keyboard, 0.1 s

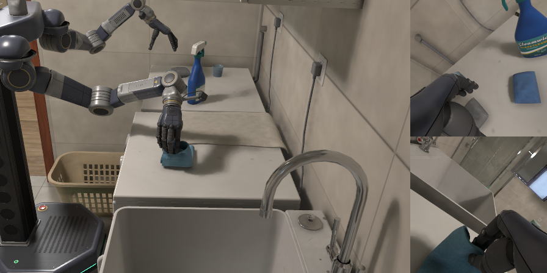R -64 663 1138, 1 94 -33, 1 -33 -94, 4, tips 15 31 125, 21 49 125, 3 50 127, -13 47 122, -28 49 109. L -176 566 1937, 0 100 0, -100 0 -4, 96, tips 15 12 123, 21 -106 124, 4 -106 125, -13 -107 122, -28 -104 102. Camera 744, 2 47 88, 100 -5 0

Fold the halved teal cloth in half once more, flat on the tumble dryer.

R> d1 r2 w14 k5 q1 x3
